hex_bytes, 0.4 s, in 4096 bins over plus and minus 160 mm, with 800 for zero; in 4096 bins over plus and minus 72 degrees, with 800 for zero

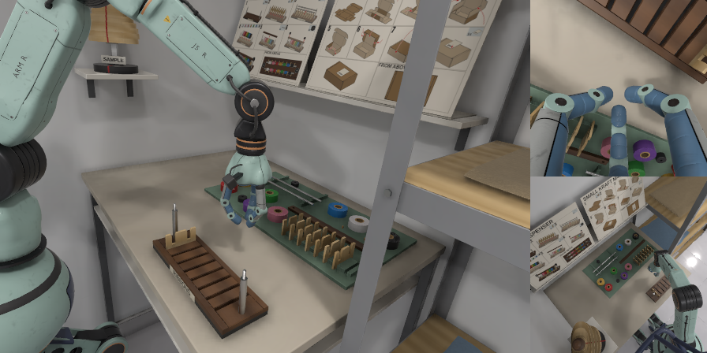R -14 348 615, 0 100 -2, -63 1 78, 16, tips 0 -16 146, 14 8 146, -14 8 147. Base. Camera 450, 3 37 93, 100 -8 0

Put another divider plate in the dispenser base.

39940681C7F17F37E9E2F800800800800800800800800800800800800
